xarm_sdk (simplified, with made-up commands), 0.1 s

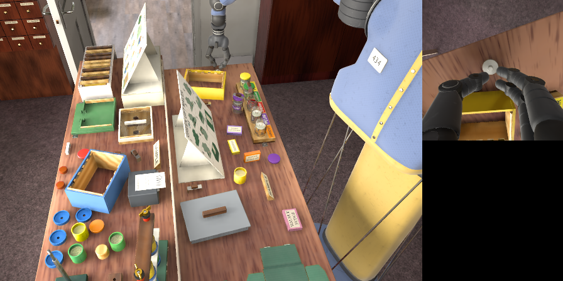R 163 -997 842, 0 4 -100, -80 60 2, 13, tips 0 -19 176, 15 17 178, -15 17 178. Base. Camera 863 522 1956, -28 -64 -72, -92 40 0
arm.set_servo_cartesian([163.1, -997.3, 842.0, 178.9, 2.0, -126.8])
arm.set_gripper_position(74)
arm.move_thumb(0.0, -18.9, 176.3)
arm.move_index(15.2, 17.0, 177.7)
arm.move_middle(-15.2, 16.9, 178.1)
base.move(0.0, 0.0, 0.0)

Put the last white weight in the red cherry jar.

arm.set_servo_cartesian([165.0, -997.2, 834.2, 178.9, 2.0, -126.8])
arm.set_gripper_position(78)
arm.move_thumb(0.0, -18.6, 176.2)
arm.move_index(15.2, 17.4, 177.8)
arm.move_middle(-15.2, 17.3, 178.2)
